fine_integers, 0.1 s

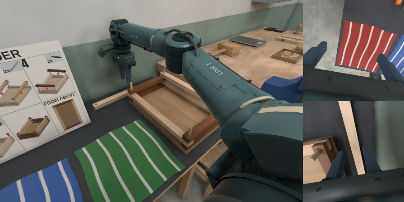R 637 -340 89, 0 1 -100, 100 2 0, 39. L 437 465 211, 0 0 -100, 0 -100 0, 110. Base. Head -39 38. Camera 97 -54 425, 61 -50 -61, -63 -78 0
63656,-33967,8862,-21912,-22445,-83,3936,43684,46526,21069,31415,7,-10,11000,0,0,0,-6791,6613

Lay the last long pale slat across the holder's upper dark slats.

63759,-33982,6294,-21964,-22410,-90,3936,43667,46523,21077,31415,8,-10,11000,-5,-1,0,-6789,6617
